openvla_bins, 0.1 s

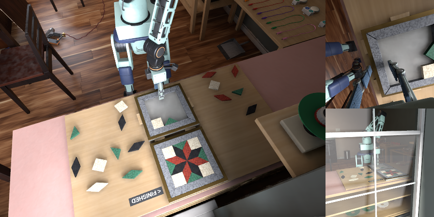R -20 -89 1008, 4 52 85, 33 80 -50, 60. Base. Camera 870, -4 -51 -86

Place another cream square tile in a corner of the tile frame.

126 127 122 128 127 126 110 128 128 128
